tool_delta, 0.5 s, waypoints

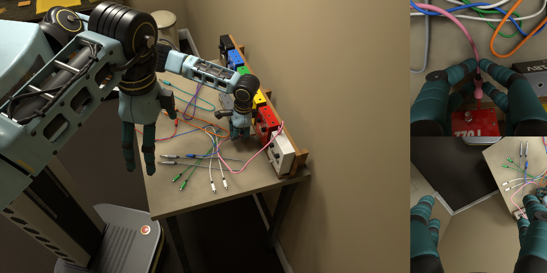R -116 443 354, 0 100 0, 23 0 97, 112, tips 19 -66 131, 19 66 131, -19 66 131, -19 -66 131. L 81 851 683, -8 100 -1, -13 0 99, 0, tips 18 7 133, 19 -9 133, -19 -11 131, -19 12 131. Base. Camera 888, -3 78 62, 100 4 0

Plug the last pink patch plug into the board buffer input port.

R500500500 L517491463508514443499t500481490i500527485m500522489r500478489 B500500500
